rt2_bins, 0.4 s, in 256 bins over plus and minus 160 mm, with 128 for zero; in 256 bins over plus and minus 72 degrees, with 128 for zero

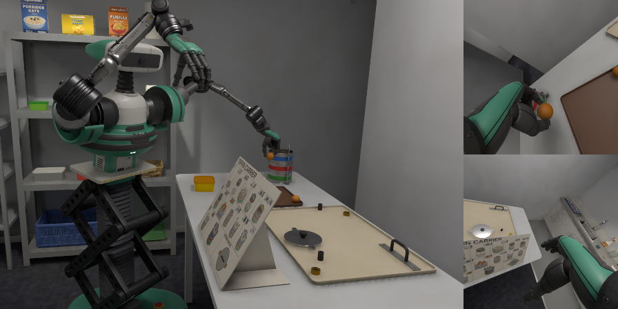R 494 -137 1275, 0 0 -100, 100 0 0, 96, tips 15 -12 123, 21 106 124, 4 106 125, -13 107 122, -28 104 102. L 356 604 933, -16 10 -98, -54 -84 0, 18, tips 15 -24 125, 15 -70 125, 7 -44 67, -10 -41 59, -22 -40 53. Base. Camera 1206 -971 1312, -55 81 -21, 82 57 3

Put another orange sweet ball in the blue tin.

0 128 128 128 128 128 128 0 128 128 128 128 128 128 128 128 128 128 128 128 128 128 128 111 206 155 127 128 93 246 128 128 128 128 128 128 128 128 128 128 128 128 128 128 128 128 128 128
